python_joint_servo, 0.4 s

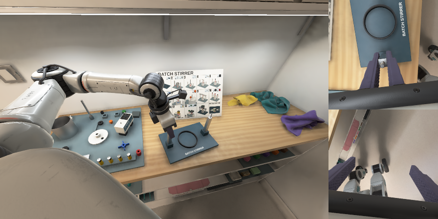R joints 116 62 -84 115 -66 110 -97, 360 -280 1129, 0 0 -100, -43 -90 0, 128. L joints 89 59 -89 126 -98 77 -149, 417 190 957, 21 -16 -97, -59 -81 0, 16. Torso joints 381. Base. Head 33 40. Camera 141 46 1360, 64 42 -64, 54 -84 0
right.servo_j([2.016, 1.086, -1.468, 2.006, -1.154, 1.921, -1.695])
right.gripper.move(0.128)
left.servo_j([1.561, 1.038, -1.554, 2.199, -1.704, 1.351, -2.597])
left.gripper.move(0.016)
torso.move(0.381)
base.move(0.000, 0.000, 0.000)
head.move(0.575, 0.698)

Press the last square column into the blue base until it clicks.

right.servo_j([2.015, 1.082, -1.469, 2.001, -1.155, 1.921, -1.696])
left.servo_j([1.536, 1.037, -1.567, 2.195, -1.733, 1.330, -2.598])
left.gripper.move(0.000)
